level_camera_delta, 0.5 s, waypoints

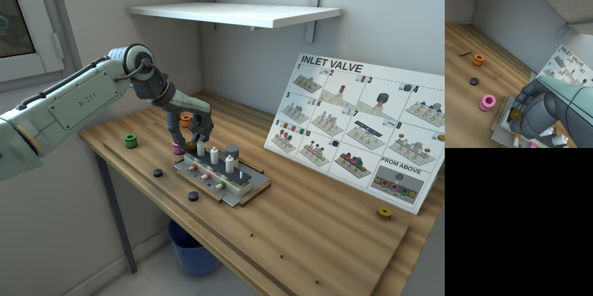R -91 358 628, 2 100 1, 76 -2 65, 23, tips 19 35 149, 31 77 150, 7 77 150, -14 51 67. Base. Camera 448, -1 52 86, 100 2 0

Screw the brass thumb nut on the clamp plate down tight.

R500499500500435501501t500500500i499502500m501501500r500498511 B500500500
